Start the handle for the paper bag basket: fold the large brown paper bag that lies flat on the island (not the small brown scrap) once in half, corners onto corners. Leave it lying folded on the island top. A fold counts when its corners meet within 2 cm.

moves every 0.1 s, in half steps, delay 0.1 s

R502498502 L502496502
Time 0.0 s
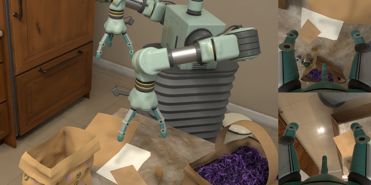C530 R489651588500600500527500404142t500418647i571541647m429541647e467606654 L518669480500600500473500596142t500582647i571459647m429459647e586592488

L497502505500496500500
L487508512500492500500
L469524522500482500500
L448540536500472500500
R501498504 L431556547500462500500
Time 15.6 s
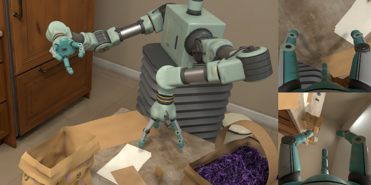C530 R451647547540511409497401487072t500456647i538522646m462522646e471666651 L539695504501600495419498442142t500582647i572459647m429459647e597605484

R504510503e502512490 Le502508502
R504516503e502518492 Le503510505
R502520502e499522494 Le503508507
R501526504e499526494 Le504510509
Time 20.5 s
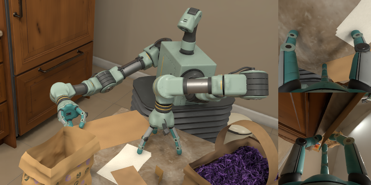C530 R461706523543510411501401490022t500484647i518510647m482510647e480710630 L539702504502600497419500442142t500582647i571459647m428458647e606628497

Rt500505500i496498500m504498500 Lm503502501
Rt500505500i496498500m504498500
Rt500505500i496498500m504498500
Rt500505500i495497500m505497500 Lm503502501
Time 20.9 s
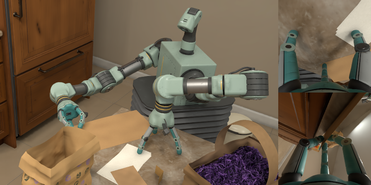C530 R460706523543510410501401490011t500490647i513508647m487508647e480710630 L539702504502600497419500442142t500582647i572459647m428458646e606628497

Rt500505500i495497500m505497500
Rt500506500i495497500m505497500 Lm503503501
Rt500507499i494496499m506496499
Rt500503498i493496498m508495498
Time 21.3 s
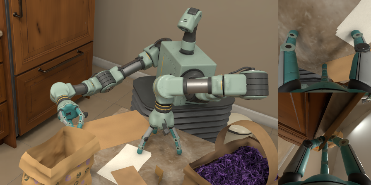C530 R460706523543510410501401490006t500493648i511507648m489507649e480710630 L539702504502600497419500442142t500582647i572459647m428459646e606628497

Ri494496498m504497498
Rt500517491i483489489m519488488
Rt500528482i471483475m531482474 Lm504503503
Rt500535474i464478463m539477461
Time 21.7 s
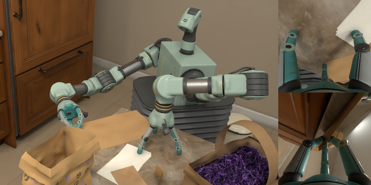C530 R461706523543510410501401490001t500494648i506506647m491506648e480710630 L539702504502600497419500442142t500582647i572459647m428459646e606628497

hold
Ri467478465m537476463 Lm505503503
Rt500532476
hold
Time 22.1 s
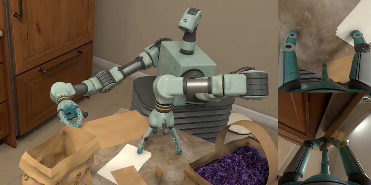C530 R461706523543510410501401489000t500497647i502507645m492507647e480710630 L538702504502600497419500442142t500582647i572459647m428459647e606628497

Ri470477468
Lm506502502
hold
R501496504500500502500
R505492505497500505500 Lm507503502
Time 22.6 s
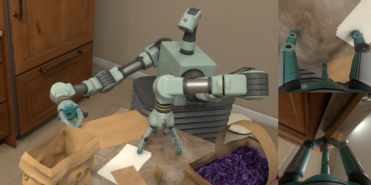C530 R461706523543510410501401490000t500497647i502507645m493507647e480710629 L539702504502600497419500442142t500582647i571459647m428459646e606628497

R507486505493498513500
R511476506489498524500
R513468507485496534500
R517462507482496541500
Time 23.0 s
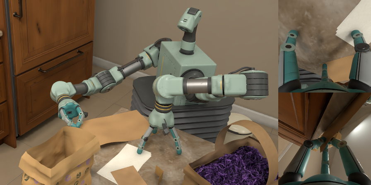C530 R461704523543510410509401493000t500496647i502507645m493507647e479710630 L538702504502600497419500442142t500582647i572459647m428459646e606628497

R516460509479496545500 Lm508503504
R516460509478496547500
R516458509478496547500
R516460509478496547500t500533475
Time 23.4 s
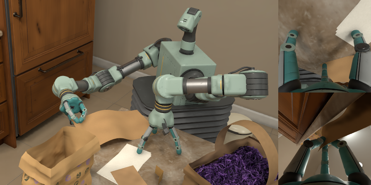C530 R463698524542510410533406505000t500495647i502506644m492506647e478710633 L538702505502600497419500442142t500582647i571459647m428459646e606628497

R516460509479494545500
R518460512479494545500e499500506
R522460515479496545500
R527462518480496547500 Lm509503504
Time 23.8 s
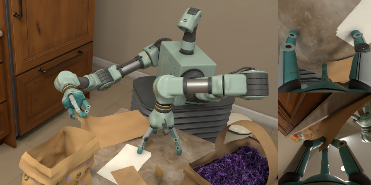C530 R466692526542510410555418516000t500495647i501505644m492506647e477710634 L539702504502600497419500442142t500582647i572459647m428459646e606628497

R531464518480496547500
R536466522482496547500
R540466522482496547500 Lm509504503
R542466525482498547500 Lm509504503
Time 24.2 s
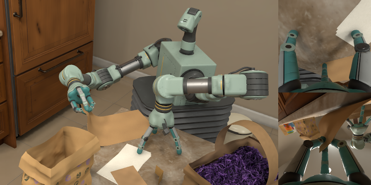C530 R470687528541512410573437525000t500495647i502505644m493506647e476711637 L538702504501600497419500442142t500582647i571459647m428459647e606628497

R542466525482496547500
R542468525484496548500
R544470525484496548500 Lm509504503
R546472526484496548500
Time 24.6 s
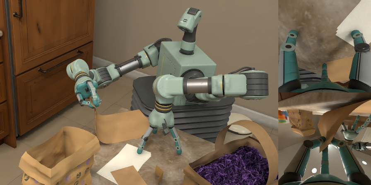C530 R477682532539514409586460531000t500496647i502505644m493506647e474711641 L539702505502600497419500442142t500582647i572459647m429459646e606629497

R546476526485496546500
R548482526486496548500
R548488526486496548500m536477464
R549494528488494549500
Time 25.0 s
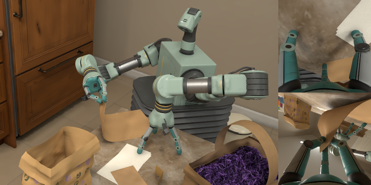C530 R484679536537517408593486535000t500495647i502505644m493506647e473711645 L539702505502600497419500442142t500582647i572459647m429459646e606629497

R549498528490494549500 Lm510504504
R549500530490494549500
R551502531490494549500
R551504531490494549500
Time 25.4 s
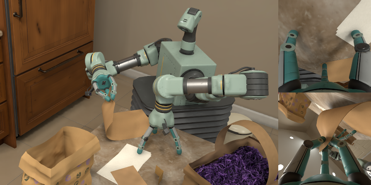C530 R491679540534521408592514537000t500495647i502505644m493506647e471709649 L539702505502600497419500442142t500582647i572459647m429459646e606628497

R549506528490494549500
R549508528492494549500 Lm510505504
R548512526494494550500
R548516526496494548500
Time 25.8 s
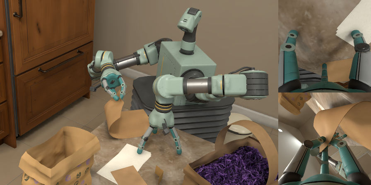C530 R499681544531525408583540539000t500495647i502505644m493506647e469708653 L539702505502600497419500442142t500582647i572459647m429459646e606629497

R548520526496492548500
R546524526498492549500
R544526525498490551500
R544528525500490551500
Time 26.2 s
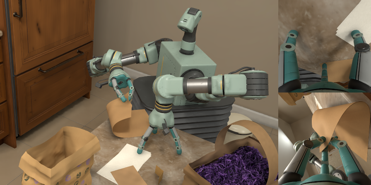C530 R506684548527531409568561541000t500495647i502505644m493506647e467704656 L539702505502600497419500442142t500582647i571459647m429459646e606629497

R540528522500490551500
R538530522500490549500
R535530519500490549500
R531530517503488547500
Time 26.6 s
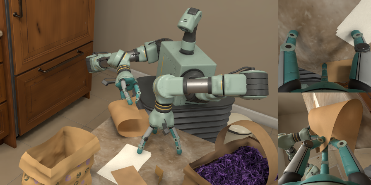C530 R512690551522537410547577543000t500495647i502505644m493506647e465699657 L539702505502600497419500442142t500582647i571459647m429459646e606629497

R527530516503488547500 Lm510506505
R526530513505488548500
R522530513505488548500
R522530511505486548500 Lm510506504
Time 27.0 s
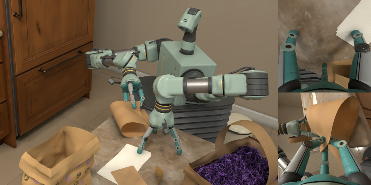C530 R516695554517544412522585547000t500495647i502505644m493506647e464693657 L539702505502600498419500442142t500582647i572459647m429459647e606629497

R518528510503486546500
R517522507503490537500
R511516506501492527500
R507508504501496515500 Lm510506503
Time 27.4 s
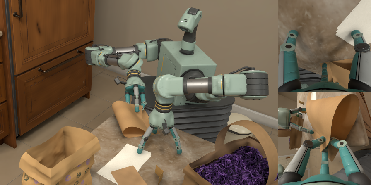C530 R518700555512549414499587549000t500495647i502505644m493506647e464687655 L539702505502600498419500442142t500582647i572459647m429459647e606629497

hold
hold
hold
hold
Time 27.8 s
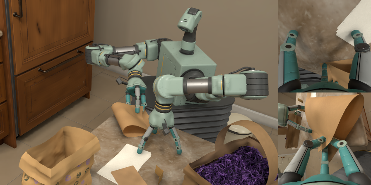C530 R519700555511549414494587549000t500495648i502505644m493506647e464685654 L539702505502600498419500442142t500582647i572459647m429459646e606629497

hold
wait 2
R499500504500494502500
R499500506500486502500
R495502507500476502500 Lm510506504
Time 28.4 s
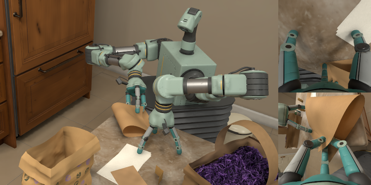C530 R519701555512550414493587549000t500495648i502505644m493506647e464685654 L539702505502600498419500442142t500582647i572459647m429459646e606629497

R492502509500470500500
R493506507500470500500
R495508507500476500500
R497510504
